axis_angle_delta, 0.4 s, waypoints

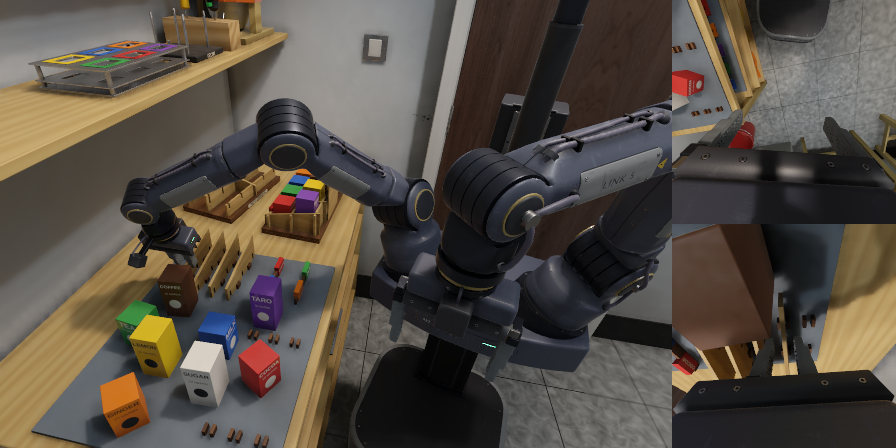R 317 -634 67, -33 -10 -94, 27 -96 0, 26. L 445 -33 267, 0 0 -100, 0 100 0, 110. Base. Camera 777 -37 655, -75 -34 -57, -44 89 5

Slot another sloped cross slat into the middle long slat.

right position: 0.0 0.0 -2.1; rotation: 0.71 0.71 0.00 0.1; gripper: 0.0
left position: 0.0 0.0 0.0
base: 0.0 0.0 0.0
